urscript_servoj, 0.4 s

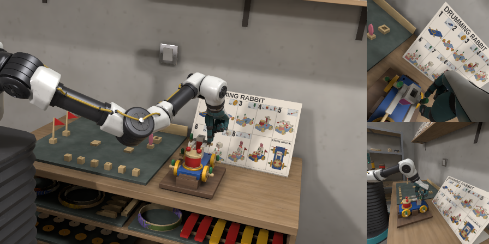R joints 39 54 68 52 -83 -18, 494 -620 157, -11 -3 -99, 99 -2 -11, 8, tips 15 30 124, 15 63 125, 7 44 74, -10 41 66, -21 39 59. Torso joints 343. Base. Camera -913 -890 690, 92 25 -32, 29 -95 9
servoj([0.6889, 0.9426, 1.1894, 0.9052, -1.4470, -0.3109])
rq_move(233)
set_thumb([0.015, 0.030, 0.124])
set_index([0.015, 0.063, 0.125])
set_middle([0.007, 0.044, 0.074])
set_ring([-0.010, 0.041, 0.066])
set_little([-0.021, 0.039, 0.059])
set_torso([0.343])
set_base([0.000, 0.000, 0.0000])

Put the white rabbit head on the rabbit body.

servoj([0.6627, 0.9677, 1.2253, 0.9334, -1.4510, -0.2875])
set_index([0.015, 0.063, 0.126])
set_middle([0.006, 0.044, 0.073])
set_base([0.000, 0.000, 0.0002])
